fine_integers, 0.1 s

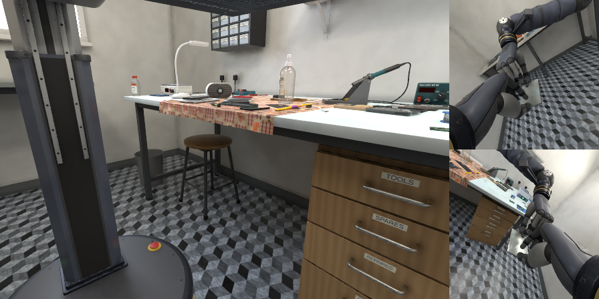R 587 -56 899, 1 33 -94, 17 93 33, 1, tips 15 35 124, 16 58 125, 6 44 74, -10 40 66, -21 39 60. L 591 13 900, -1 -30 -95, -17 94 -30, 1, tips 15 -35 124, 16 -58 126, 6 -44 74, -10 -40 66, -22 -39 59. Base. Camera 636 -45 856, -75 60 -29, 63 78 0
58738,-5589,89909,-2679,-30654,-5277,116,1492,3496,12434,1605,5845,12507,631,4379,7441,-979,4017,6592,-2123,3930,5969,59117,1255,89986,2666,-30561,4714,83,1494,-3501,12442,1634,-5791,12555,625,-4377,7434,-962,-4019,6597,-2161,-3916,5943,0,0,0

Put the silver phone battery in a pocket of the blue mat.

58718,-5232,90079,-2648,-30644,-5388,0,1727,4481,12133,1598,5880,12512,628,4390,7459,-985,4061,6597,-2097,3930,6002,59032,996,90078,2667,-30535,4827,0,1702,-4436,12155,1631,-5816,12560,624,-4374,7440,-966,-4019,6608,-2140,-3913,5920,-1,0,-377
